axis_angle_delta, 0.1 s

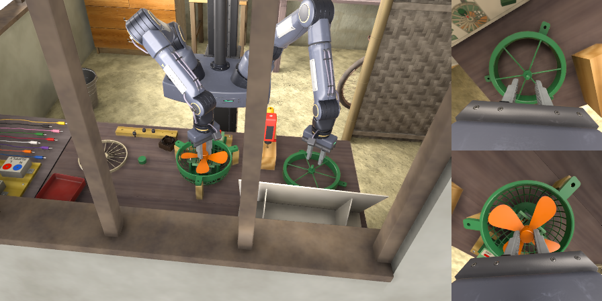R 482 2 102, 1 0 -100, 70 -71 0, 28. L 456 407 96, 0 0 -100, -53 -85 0, 36. Base. Camera 1511 174 1085, -73 -7 -68, -10 99 1

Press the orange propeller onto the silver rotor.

right position: 0.0 -0.1 -1.5; rotation: 0.16 0.99 0.04 0.2; gripper: 1.6
left position: 0.0 0.0 0.0; rotation: -0.50 0.87 0.01 0.1
base: 0.0 0.0 0.0
